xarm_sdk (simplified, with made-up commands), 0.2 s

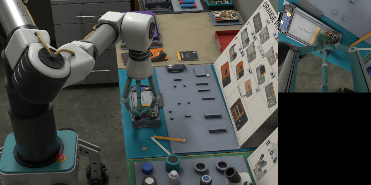R 392 -251 34, 0 0 -100, 4 -100 0, 7, tips 0 -9 199, 9 5 199, -9 6 199. Base. Camera 343 -1325 958, 3 78 -62, 100 -5 0
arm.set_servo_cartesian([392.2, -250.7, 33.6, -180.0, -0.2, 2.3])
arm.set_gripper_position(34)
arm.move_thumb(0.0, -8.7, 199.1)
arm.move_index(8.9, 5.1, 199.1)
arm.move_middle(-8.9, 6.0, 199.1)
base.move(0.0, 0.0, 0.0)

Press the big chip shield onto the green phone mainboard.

arm.set_servo_cartesian([390.9, -250.6, 30.4, -179.8, 0.1, 2.2])
arm.set_gripper_position(0)
arm.move_thumb(0.0, -5.7, 198.1)
arm.move_index(4.9, 2.1, 197.1)
arm.move_middle(-4.9, 3.0, 197.1)
